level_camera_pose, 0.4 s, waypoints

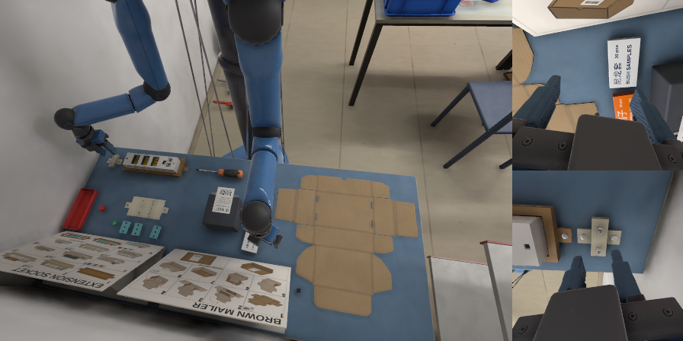R -722 859 547, 1 100 0, -100 1 -7, 37. L -61 814 168, 0 100 0, -87 0 50, 94. Base. Camera 921, -9 89 44, 99 10 0
R320715387501600500400501493037 L485703292500600500413500550094 B500500500

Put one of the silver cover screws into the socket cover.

R319716387500600500400500499027
